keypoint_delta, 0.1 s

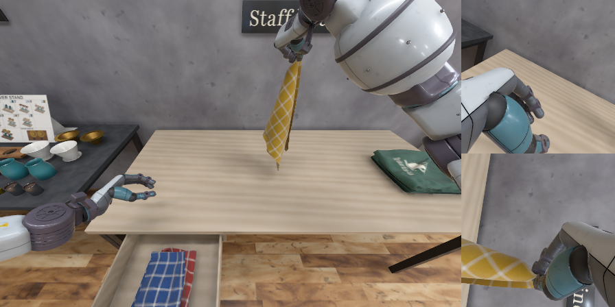R 237 91 634, 60 60 54, -67 1 74, 0, tips 18 57 151, 31 65 156, 3 61 155. L -307 479 362, 76 54 36, 43 -1 -90, 30, tips 21 -33 153, 30 -83 154, 6 -84 154. Base. Head 0 40. Camera 1458, 0 64 77, 100 0 0

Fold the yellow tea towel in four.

R500500500500500500500500500t508532483i497469485m505486491 L500500500502500496498500504t500500500i500500500m500500500 B500500500
